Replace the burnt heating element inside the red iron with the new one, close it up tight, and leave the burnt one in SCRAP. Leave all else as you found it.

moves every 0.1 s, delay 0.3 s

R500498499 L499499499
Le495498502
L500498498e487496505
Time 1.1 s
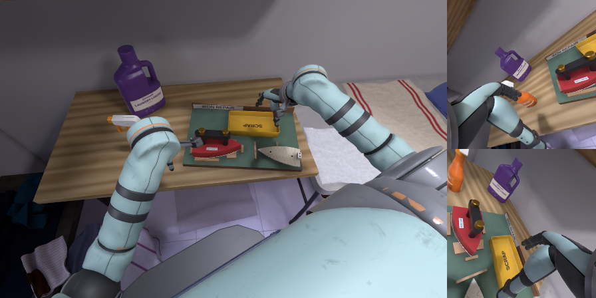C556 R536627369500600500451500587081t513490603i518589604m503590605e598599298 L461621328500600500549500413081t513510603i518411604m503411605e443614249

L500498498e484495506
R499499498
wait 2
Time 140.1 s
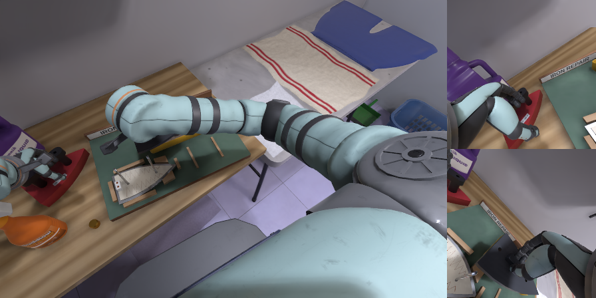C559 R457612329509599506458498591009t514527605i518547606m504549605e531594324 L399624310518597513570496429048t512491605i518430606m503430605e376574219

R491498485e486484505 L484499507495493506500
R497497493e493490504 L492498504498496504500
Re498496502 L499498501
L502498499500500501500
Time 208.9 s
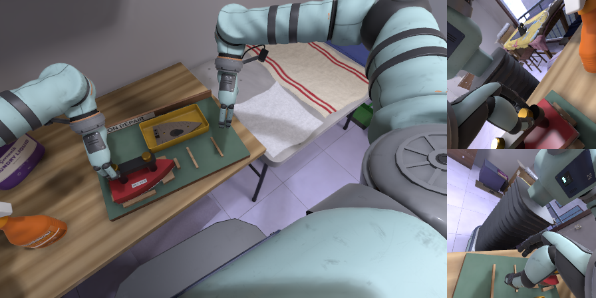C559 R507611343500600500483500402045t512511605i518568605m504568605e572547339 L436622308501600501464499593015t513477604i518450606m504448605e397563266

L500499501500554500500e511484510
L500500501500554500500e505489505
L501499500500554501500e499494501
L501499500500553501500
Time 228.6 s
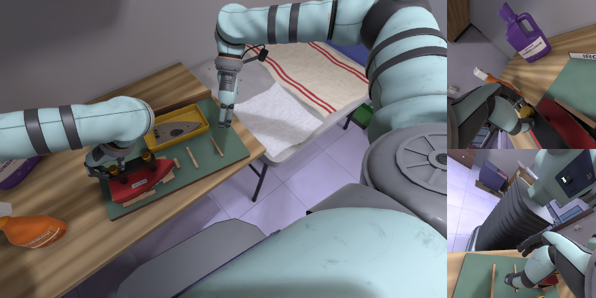C559 R506611343500600500483500402045t512511605i518568605m504568605e571547339 L436622308500600500586500551024t513479604i518443605m504443605e406553274

L499498498500446500500
L499498498500446499500
L499499498501447499500
L500499498501447499500
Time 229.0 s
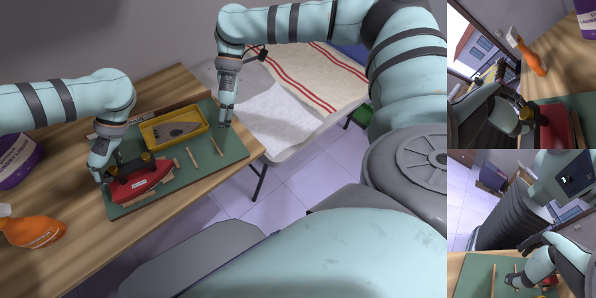C559 R506611343500600500483500402045t512511605i518568605m504568605e571547339 L436622308499600500530500595030t513482604i518440605m504439605e408549275

L500499498500446499500e471512477
L499499498500447499500
L499499498501447500500
L499499498501446500500
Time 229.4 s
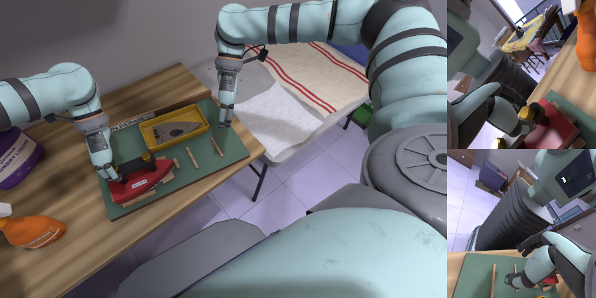C559 R506611343500600500483500402045t512511605i518568605m504568605e572547339 L437622308499600500450499587030t513482604i517440605m504439605e400550270

L499499497501447499500
L500498498501449499500e477489468
L500498498501455500500
L500499498501462500500
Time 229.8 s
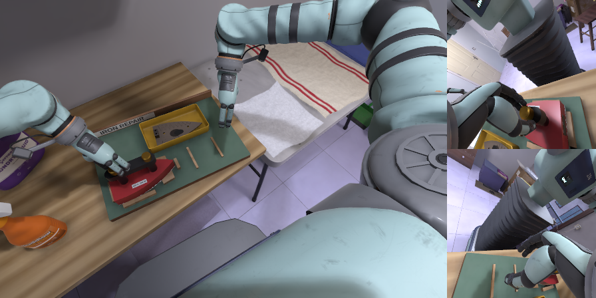C559 R507611343500600500483500402045t512511605i518568605m504568605e572547339 L436622308499600500402499521030t513482604i517440605m504439605e387552257

L501498498501473499500
L502498498501483499500e500485499
hold
L501499499500498500500
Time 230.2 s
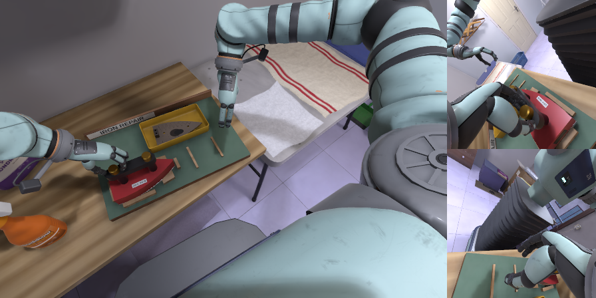C559 R507611343500600500483500402045t512511605i518568605m504568605e572547339 L436622308499600500409499458030t513482604i517440605m504439605e379545246

hold
hold
L500498498t500497500i500503500m500503500
L500498498500501500500t500492500i500505500m500505500
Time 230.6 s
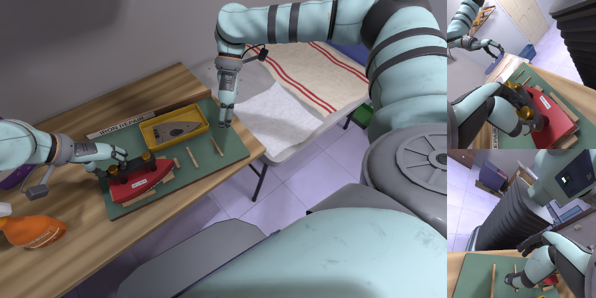C559 R507611343500600500483500402045t512511605i518568605m504568605e572547339 L436622308500600500415500448030t513482604i517440605m504439605e379541246

L500498498500503500500t500490500i500505500m500505500
L500499499500505500500t500496500i500505500m500505500
L500499499500513501500t500502500i500505500m500505500
L501499499500523500500t500498499i500502499m500501499
L500499499500530500500t500491498i500505498m500501499
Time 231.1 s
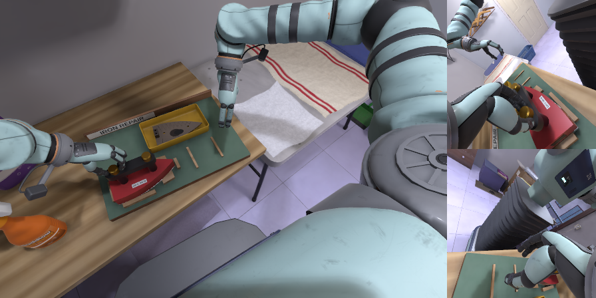C559 R507611343500600500483500402045t512511605i518568605m504568605e572547339 L436621308500600500414500450020t513476604i517444605m504444605e379541246

L500499498500536500500t501484495i500508497m500502498e510516516
L500499498500541500500t501484495i500509497m500503498
L501498499500543500500m500504499
L501498499500544500500e524505530
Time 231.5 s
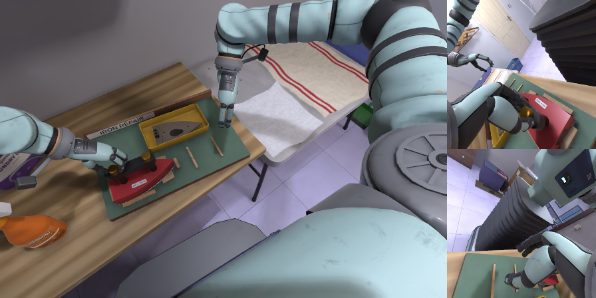C559 R507611343500600500483500402045t512511605i518568605m504568605e572547339 L436622308500600500402500479018t513476604i518445605m503446605e380548248

L501498498500544501500
L501498498500536501500t502486496
L501498498500526501500
L501498498500514501500
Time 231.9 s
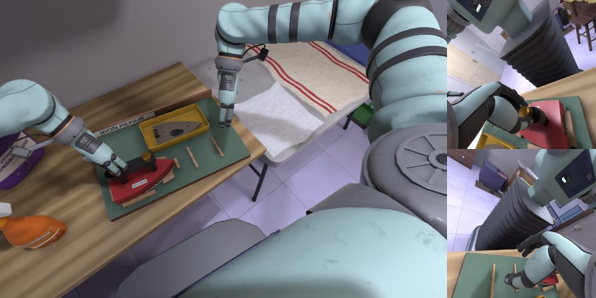C559 R507611343500600500483500402045t512511605i518568605m504568605e572547339 L436622307501600500409501542016t512474604i518445605m503446605e388553258

hold
hold
hold
L500499498500506501500t502483494i499510497
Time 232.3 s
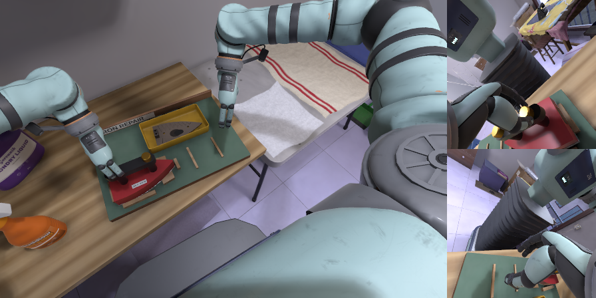C559 R507611342500600500483500402045t512511605i518568605m504568605e572547338 L436622307501600500434501575016t513475604i518446605m503447605e395554265

L500499497500515501500t502482494
L501498497501525501500i499511497
L501498498501534501500e519497516
L500498498500538501500
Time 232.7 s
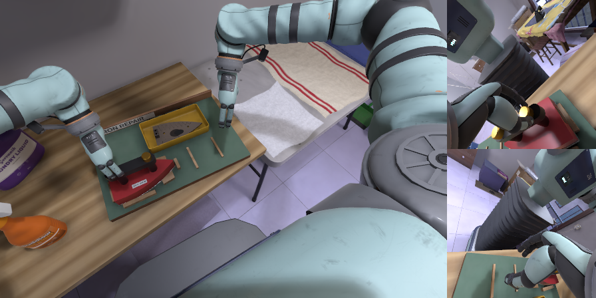C559 R507611343500600500483500402045t512511605i518568605m504568605e572547339 L436622308500600500437500578016t513475604i518446605m503447605e396554266

L500498497500538501500t501483495i500510497
L500498498500531501500t501484495i500509497
L500499498500522501500t501485495m500502499
L499499497501512501500t501487496i499508498m500501499
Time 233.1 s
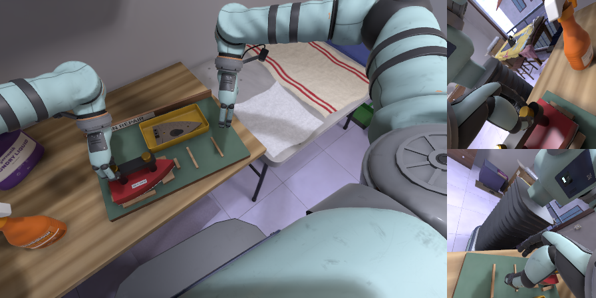C559 R507611342500600500483500402045t512511605i518568605m504568605e572547338 L437622307501600500480500598016t513475604i517446605m503447605e402553271

Lt500487496i499507498
hold
L500498498
Lt500485495i500508497
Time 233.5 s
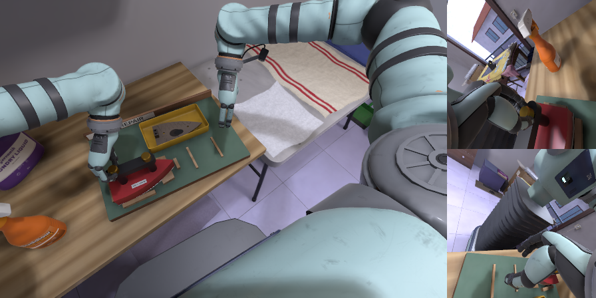C559 R507611342500600500483500402045t512511605i518568605m504568605e572547339 L436622307501600500515500599016t514475604i518446605m503447605e405553273

Li500509497
Lt500484495m501502499
Lt501482494i499511497m501503499
Lt501481493i499511496
hold
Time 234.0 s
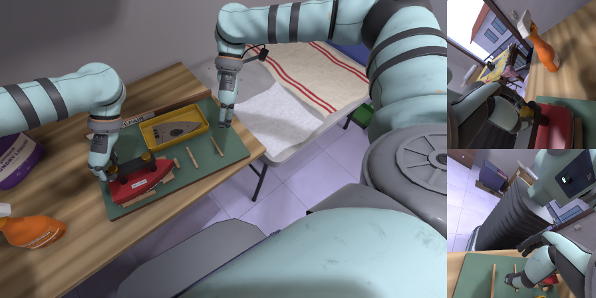C559 R507611342500600500483500402045t512511605i518568605m504568605e572547339 L437622307501600500516500599016t513475604i518446605m503447604e406553274

L499498497500503501500t501482494
L500498497500509501500
L500498497501519501500
L499498497501530501500
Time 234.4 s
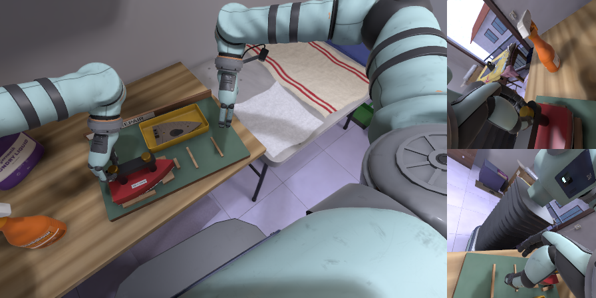C559 R507611342500600500483500402045t512511605i518568605m504568605e572547338 L436622307501600500517500599016t513475604i518446605m504447604e406553274

L499498498500537501500
L500498498500539501500
L499498497501535500500e498498499
L499498498501527500500
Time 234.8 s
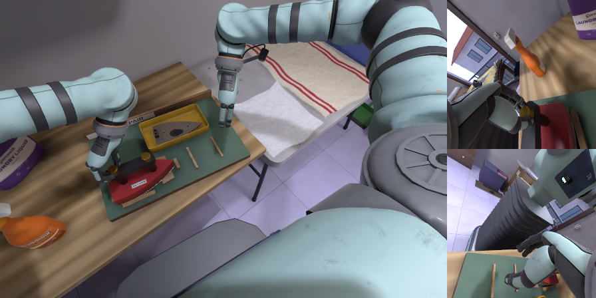C559 R507611342500600500483500402045t512511605i518568605m504568605e572547338 L436622307500600500550500587016t513475604i518446605m504447604e407553274

L499498498501517501500t499483494i500511497
hold
hold
L499498498501507500500t497485495m500501500
